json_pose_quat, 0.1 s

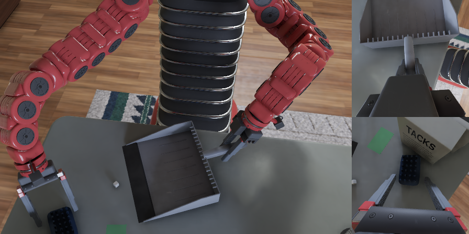R 731 -283 26, 40 29 -87, 58 -82 0, 80. L 494 122 32, 18 -41 -89, -91 -41 0, 22. Camera 1020 64 850, -61 -9 -79, -15 99 0
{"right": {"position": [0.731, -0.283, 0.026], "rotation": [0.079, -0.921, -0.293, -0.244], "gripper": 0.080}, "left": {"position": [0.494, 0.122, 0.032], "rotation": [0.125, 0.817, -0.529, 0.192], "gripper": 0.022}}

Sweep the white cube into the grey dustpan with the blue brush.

{"right": {"position": [0.735, -0.280, 0.014], "rotation": [0.077, -0.921, -0.293, -0.245]}, "left": {"gripper": 0.000}}
